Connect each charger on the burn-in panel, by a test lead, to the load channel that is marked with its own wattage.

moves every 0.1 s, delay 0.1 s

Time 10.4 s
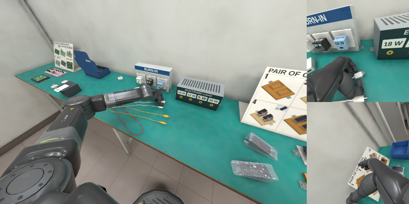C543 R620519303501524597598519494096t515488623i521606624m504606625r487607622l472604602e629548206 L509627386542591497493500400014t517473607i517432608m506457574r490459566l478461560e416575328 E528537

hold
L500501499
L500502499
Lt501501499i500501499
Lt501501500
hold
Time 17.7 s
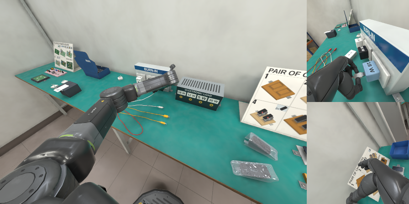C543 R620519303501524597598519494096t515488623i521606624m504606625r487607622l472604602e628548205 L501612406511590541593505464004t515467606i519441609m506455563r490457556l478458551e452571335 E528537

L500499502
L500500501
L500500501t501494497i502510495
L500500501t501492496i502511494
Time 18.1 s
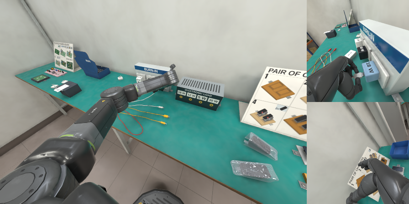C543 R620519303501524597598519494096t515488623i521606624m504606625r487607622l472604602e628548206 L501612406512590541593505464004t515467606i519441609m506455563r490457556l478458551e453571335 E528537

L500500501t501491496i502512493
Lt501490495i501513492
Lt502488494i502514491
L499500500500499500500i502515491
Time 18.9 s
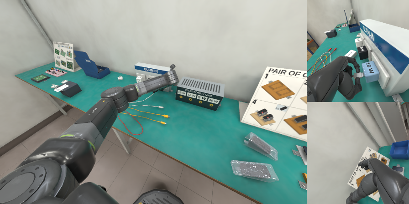C543 R620519303501524597598519494096t515488623i521606624m504606625r487607622l472604602e628548206 L501612407511590542593505464003t514466606i524442609m506455563r490457556l478458551e453571335 E528537

Li499514492
L500499500t504487493i503516489
L501498501t504486492i503518488
L501498502501499500500t504487493i503516489
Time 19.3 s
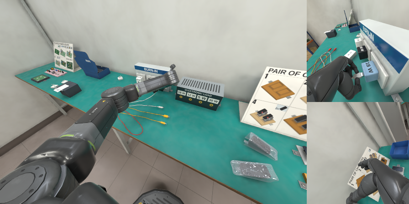C543 R620519303501524597598519494096t515488623i521606624m504606625r487607622l472604602e628548206 L501612407511590541593505464003t513466606i519441609m506455563r490457556l478458551e453571335 E528537

L502498502501499501500t504485492i503518488
L502498502502499502500t505484491i504519487
Lt505483490i504520486
L501498503500500500500
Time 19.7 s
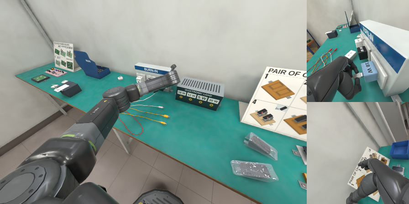C543 R620519303501524597598519494096t515488623i521606624m504606625r487607622l472604602e628548206 L501612407509590543594507466003t513466606i518441609m506455563r490457556l478458551e455571335 E528537

L501498504499500497500
L502498504497500495500
L502498504497500494500
L502499504499500498500
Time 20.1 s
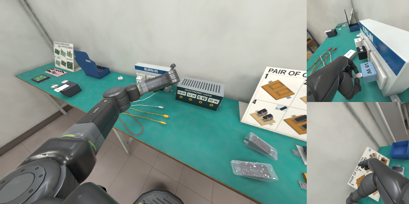C543 R620519303501524597598519494096t515488623i521606624m504606625r487607622l472604602e629549206 L502612408513591540594502466003t512466606i518440609m506455563r490457556l478458551e455571335 E528537

L503499505503500503500
L503499505504500507500
L504498505504500507500
L503498505501500501500
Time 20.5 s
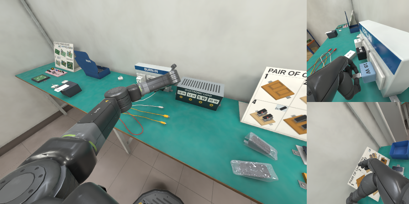C543 R620519303501524597598519494096t515488623i521606624m504606625r487607622l472604602e629549206 L502612409508590543594508466003t511466606i518440609m506455563r490457556l478458551e457571335 E528537

L502499505498500494500
L502499504495500489500
L502499504494501489500
L502499504497501496500
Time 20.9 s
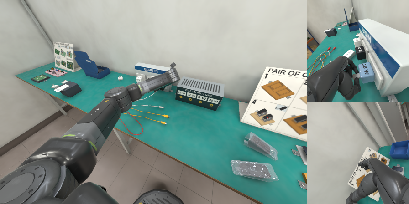C543 R620519303501524597598519494096t515488623i521606624m504606625r487607622l472604602e629549206 L503612410516591539594499466003t511466606i518440609m506455563r490457556l478458551e457571335 E528537

L503499504502501503500
L503499504505500507500
L503499504505500506500
L502499504504501502500
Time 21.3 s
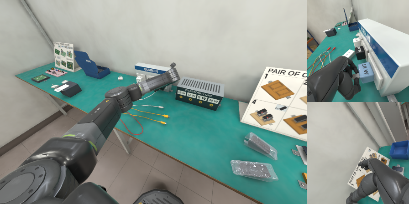C543 R620519303501524597598519494096t515488623i521606624m504606625r487607622l472604602e629549206 L503612410511590542594505466003t511466606i518440609m506455563r490457556l478458551e458571335 E528537

L501499503505501499500e494498501
L499499502505502497500
L498499501506502497500
L499499501504502497500
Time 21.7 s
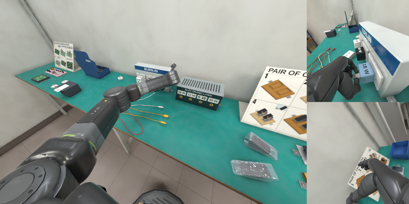C543 R620518303501524597598519494096t515488623i521606624m504606625r487607622l472604602e628548206 L503612410512588546594505465003t511466606i518440609m506455563r490457556l478458551e456571335 E528537

hold
hold
hold
Lt504491496i503512493
Lt500499500i500501500
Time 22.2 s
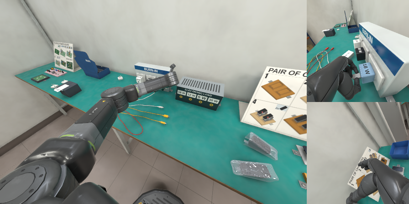C543 R620518303501524597598519494096t515488623i521606624m504606625r487607622l472604602e628548206 L502612409514586549593504464003t512466606i518440609m506455563r490457556l478458551e453572335 E528537

Lt500501500i500499500
Lt500502500i499498500
Lt500503500i499498500
Lt500503500i499497499
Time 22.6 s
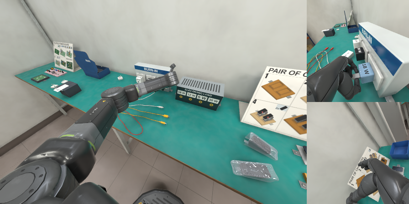C543 R620519303501524597598519494096t515488623i521606624m504606625r487607622l472604602e628548205 L503612410515586549593504464006t511468606i518439609m506455563r490457556l478458551e453571335 E528537

Lt502506500i499493499m500501504r500501502l500501501
Lt504504501i500496499m500500506r500502506l501502505
Lt505501500i500498499m500500506r500502504l500501504
Lt504499500m500500506r500503504l500501503
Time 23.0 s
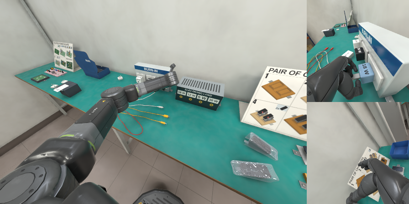C543 R619518303501524597598519494096t515488623i521606624m504606625r487607622l472604602e628548205 L503612410515586549593504464013t514473606i517433608m506456567r490458559l478460554e453571335 E528537

Lm500501505r500502504l500500502
Lt503499500i500501500m500501504
Ll501500502
Lr500500502
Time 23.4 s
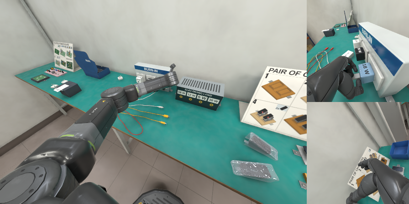C543 R619518303501524597598519494096t515488623i521606624m504606625r487607622l472604602e628548205 L503612409515586549593504464011t516472606i517434608m506457574r490461564l478460557e453571335 E528537

L498493498t503499501l500500502
L496482495501501499500r500499501l500500502
L493474489504503497500t503500501r500499501
L487473481507507494500t501500500
L484479475509511492500t499500500l501501501
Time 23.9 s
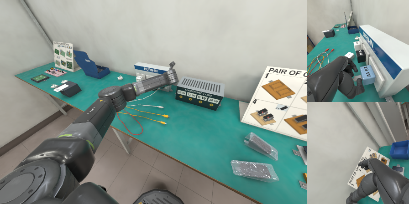C543 R619518303501524597598519494096t515488623i521606624m504606625r487607622l472604602e628548205 L501605407518584551592503462011t519471607i517434608m506457574r490460566l478460559e445570335 E528537

L483484474509514491500
L486490477507517492500
L489496482504520494500e450498487
L492500486502522496500e456496486
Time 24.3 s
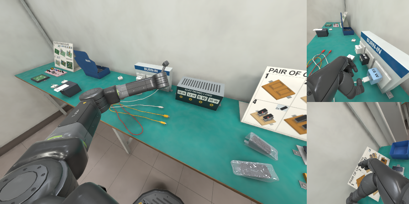C543 R620518303501524597598519494096t515488623i521606624m504606625r487607622l472604602e628548205 L497600398536576554584499445011t518471607i517434608m506457574r490460566l479461560e425571332 E528537

L494502488501522496500e459495485
L494502488501522496500
L493501489502522496500
L493501489502522496500
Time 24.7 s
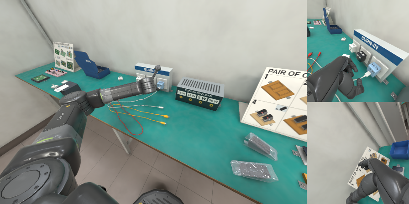C543 R620519303501524597598519494096t515488623i521606624m504606625r487607622l472604602e629549205 L496601394552573545568497427011t518471607i517434608m506457574r490460566l479461560e414570328 E528537

L494501489502521496500
L494502489501521496500
L494501489501521496500
L494502489501522497500
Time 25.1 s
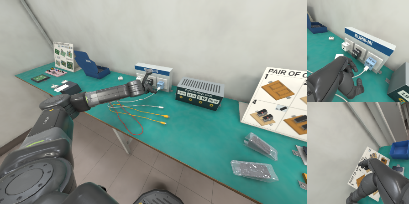C543 R620519303501524597598519494096t515488623i521606624m504606625r487607622l472604602e629549206 L494602389567569528542496409011t518471607i517434608m506457574r490460566l479461560e399568319 E528537

L495503489502522497500
L495505489502522496500
L495508489501522496500
L495510490501521496500
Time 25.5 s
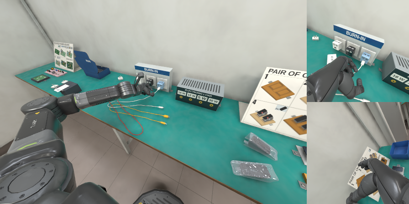C543 R620519303501524597598519494096t515488623i521606624m504606625r487607622l472604602e629549206 L493603385575566509514497401011t518471607i517434608m506457574r490460566l479461560e393565314 E528537

L496512491501519497500
L497513492502517497500
L497513493502516497500
L496513493501515497500
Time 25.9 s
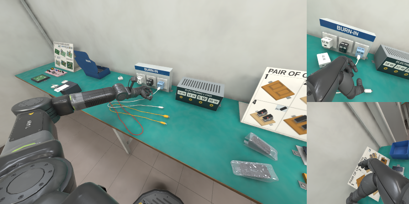C543 R620519303501524597598519494096t515488623i521606624m504606625r487607622l472604602e629549206 L492608381577563493493497400011t518471607i517434608m506457574r490460566l479461560e391564313 E528537

L497512494501514498500
L498511493501512498500
L500507494501509498500
L500503496501505499500
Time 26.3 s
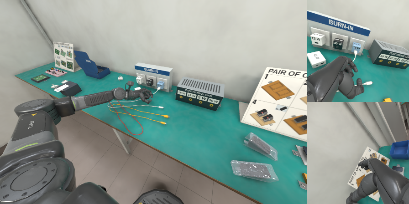C543 R620519303501524597598519494096t515488623i521606624m504606625r487607622l472604602e629549206 L490613379577560479474499404011t518471607i517434608m506457574r490460566l479461560e392567312 E528537

hold
hold
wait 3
L501498498
hold
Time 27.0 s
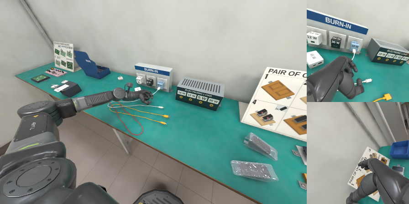C543 R620519303501524597598519494096t515488623i521606624m504606625r487607622l472604602e629549206 L490614378576560477471500404011t518471607i517434608m506457574r490460566l479461560e392568313 E528537

hold
hold
L504501498501500503500
L508504496502500507500
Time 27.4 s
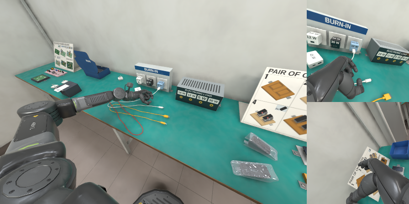C543 R620519303501524597598519494096t515488623i521606624m504606625r487607622l472604602e629549206 L490614378576560477471500404011t518471607i517434608m506457574r490460566l479461560e392568313 E528537

L513507494504500512500
L516509494505500515500
L518510493505500517500
L520511493505500518500
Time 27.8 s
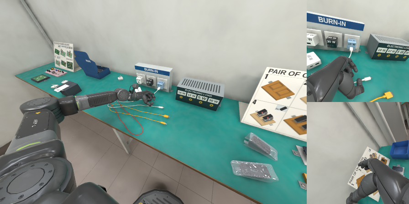C543 R620519303501524597598519494096t515488623i521606624m504606625r487607622l472604602e629549206 L494617376568570479471500404011t518471607i517434608m506457574r490460566l479461560e394565315 E528537

L519511494506500518500e520499516
L518511494506500518500
L515511495505499515500
L512511495504499511500
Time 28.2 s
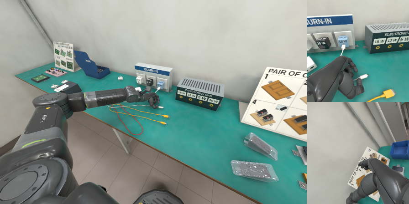C543 R620519303501524597598519494096t515488623i521606624m504606625r487607622l472604602e629549206 L501622374550585484470500405011t518471607i517434608m506457574r490460566l479461560e401565321 E528537

L508512497503500506500
L504512498
L501509499500500501500
hold
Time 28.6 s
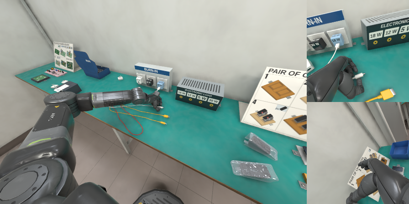C543 R620519303501524597598519494096t515488623i521606624m504606625r487607622l472604602e629548206 L504627373541590488471501404011t518471607i517434608m506457574r490460566l479461560e406567324 E528537

Lt499501500
hold
Lt499501500
Lt499496500i500505500
hold
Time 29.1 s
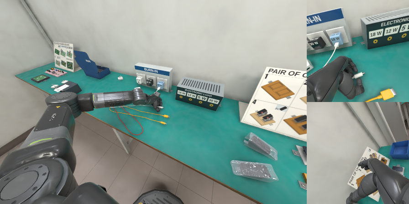C543 R620519303501524597598519494096t515488623i521606624m504606625r487607622l472604602e629549206 L504628374541590488471500404011t518472606i518435608m506457574r490460566l479461560e406567324 E528537

Li501505500
Lt500497500i501505500
Li501505500
Li500505500
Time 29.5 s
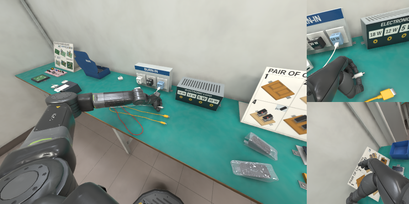C543 R620519303501524597598519494096t515488623i521606624m504606625r487607622l472604602e629549206 L504628374541590488471500404004t518468606i518440608m506457574r490460566l479461560e406567324 E528537

L499500499t500497500i499500500
Lt500497498i500503498r500500499l500500499
Lt501492496i502508495m500500497r500500497l500500497
Lt501491495i502510494l501500497
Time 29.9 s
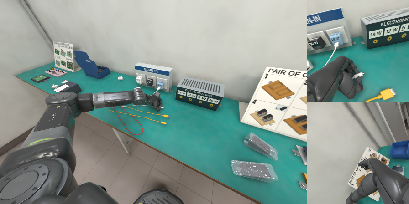C543 R620519303501524597598519494096t515488623i521606624m504606625r487607622l472604602e629549206 L504628373541590488471500404001t518466606i518443608m506457574r490460566l479461560e406567324 E528537

Lt500496498i501506497m500500497r500500497
Li501505498m500500497r500500497l501499497
Lm500500497
Lm500500497r500500497l500500498
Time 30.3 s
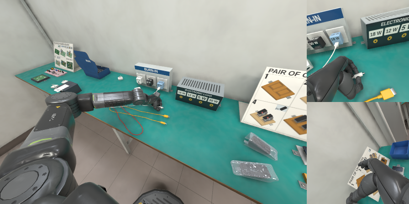C543 R620519303501524597598519494096t515488623i521606624m504606625r487607622l472604602e629549206 L504628373541590488471500404000t518465605i519444607m506457569r490460562l479461556e406567324 E528537

Lm500500497r500500497l500500498
hold
L500493499m500500497r500499497l500499498
L500482499
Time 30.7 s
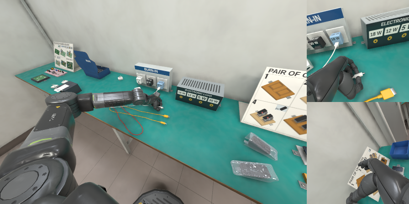C543 R620519303501524597598519494096t515488623i521606624m504606625r487607622l472604602e629549206 L504628373541590488471500404000t518465605i519444607m506457566r490460559l479460553e406567324 E528537

L501470499501498500500
L503464498500494500500m500499499r499499499l500499499
L507469497500489500500
L511483496500484500500e512496508
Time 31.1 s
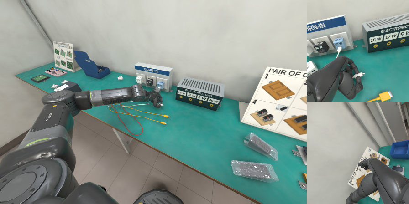C543 R620519303501524597598519494096t515488623i521606624m504606625r487607622l472604602e629548206 L504618373541590490476500403000t518465605i519444607m506456564r490459557l478459552e406564324 E528537

L514495495500481500500t501494498i501507497m500499499r500498499
L514500495500480500500t500496498i500506497
L514500496500479500500
L513500495500479500500
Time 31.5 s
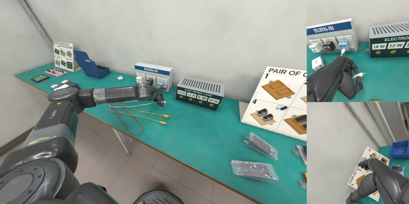C543 R620519303501524597598519494096t515488623i521606624m504606625r487607622l472604602e628548206 L509615372543590500499500400001t518465606i519444607m506455563r490457556l478459551e413565328 E528537

L513501495500479500500t501495498i501506497
L513501495500480500500i501505498
L514501495500479500500i501506497
L514500496500479500500
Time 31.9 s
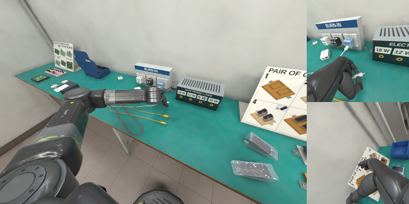C543 R620518303501524597598519494096t515488623i521606624m504606625r487607622l472604602e628548206 L514616371541590511526500403001t518465606i519444608m506455563r490457556l478459551e424569332 E528537

L514501496500480501500e538504509
L514501496500480501500i501505497
L514501496500480501500i501506497
L514500496500479500500
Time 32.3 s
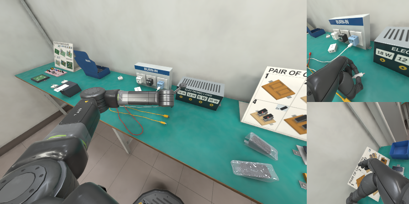C543 R620518303501524597598519494096t515488623i521606624m504606625r487607622l472604602e628548206 L519616370537591520548500412001t518465606i519444608m506455563r490457556l478459551e434570334 E528537

L514501495500479500500
L514501495500479500500i501505497
L514501496500480500500
L514500497500479500500e540503496
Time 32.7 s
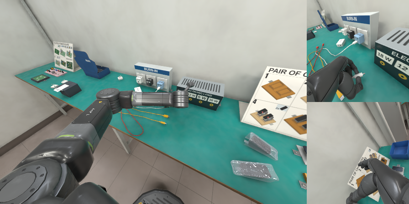C543 R619518303501524597598519494096t515488623i521606624m504606625r487607622l472604602e628548206 L524617369530591530572500430001t518465606i519444608m506455563r490457556l478459551e452574334 E528537

L514501500500481500500
L516501508501484500500
L515503515500489500500
L513502519500493500500
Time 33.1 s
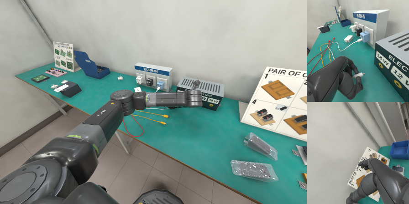C543 R620519303501524597598519494096t515488623i521606624m504606625r487607622l472604602e628548206 L530618371522591536586500449001t518465606i519444608m506455563r490457556l478459551e465575333 E528537

L509501516
L504499509i501506497
hold
hold
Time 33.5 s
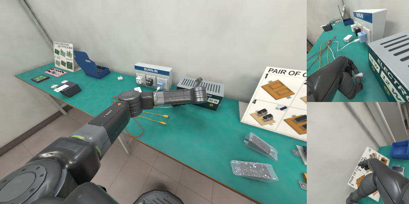C543 R619519303501524597598519494096t515488623i521606624m504606625r487607622l472604602e628548205 L533619376520591537588500453001t518465606i519444608m506455563r490457556l478459551e469574332 E528537

hold
hold
hold
hold
L498500500
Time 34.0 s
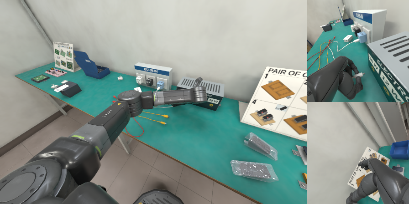C543 R619519303501524597598519494096t515488623i521606624m504606625r487607622l472604602e628548206 L533619376520591537588500452001t518465606i519444608m506455563r490457556l478459551e469574332 E528537

hold
hold
hold
L501498506500498500500
L504498512500497500500
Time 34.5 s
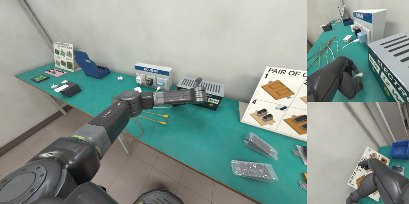C543 R619519303501524597598519494096t515488623i521606624m504606625r487607622l472604602e628548206 L533619376520591537588500452001t518465606i519444608m506455563r490457556l478459551e469574332 E528537

L506498517500496500500
L507499516500497500500
L505498512
L503499507
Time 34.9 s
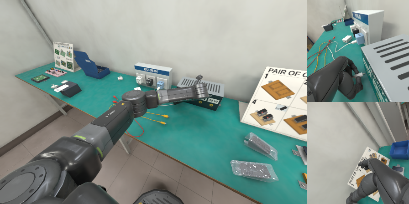C543 R620519303501524597598519494096t515488623i521606624m504606625r487607622l472604602e628548205 L536619382518591538590500456001t518465606i519444608m506455563r490457556l478459551e474573330 E528537

L500499504
L500500502
L500500502
hold
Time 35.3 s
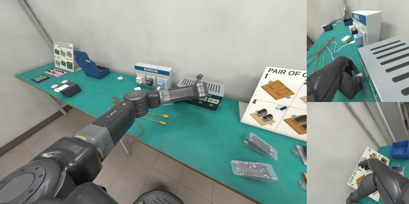C543 R619519303501524597598519494096t515488623i521606624m504606625r487607622l472604602e628548206 L536619384518591538590500457001t517465606i519444608m506455563r490457556l478459551e476573330 E528537

L500500501t501493497i501507496
L500500501t502492496i502509495
Lt502491495i502510494
Lt502490495i502511494
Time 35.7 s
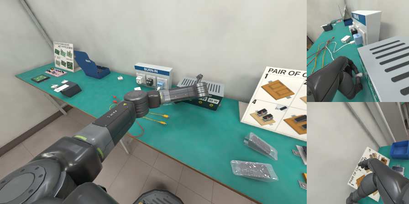C543 R620519303501524597598519494096t515488623i521606624m504606625r487607622l472604602e628548206 L537619384518591538590500456001t517465606i519444607m506455563r490457556l478459551e477573330 E528537

Lt502488494i502512493
hold
L499499501500499500500t503485492i503515490
L501498501500498500500t503484491i501517489
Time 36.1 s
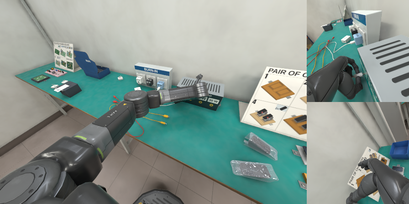C543 R620519303501524597598519494096t515488623i521606624m504606625r487607622l472604602e628548206 L536619384518591538590500457000t517465606i521444608m506455563r490457556l478459551e477573330 E528537

L501497501500497500500t504482490i502518488
L500497501501497500500
L500498502501496499500
L500498502500496500500
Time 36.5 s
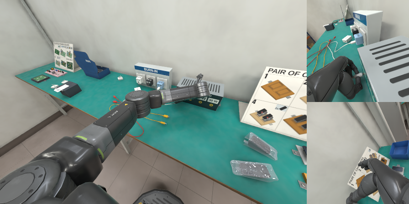C543 R620519303501524597598519494096t515488623i521606624m504606625r487607622l472604602e628548206 L537619384517590539592500460000t517465606i519445608m506455563r490457556l478459551e479573329 E528537

L500498503500496500500
L500498503500497500500
L500499504502497499500
L500499505504498497500e501497500
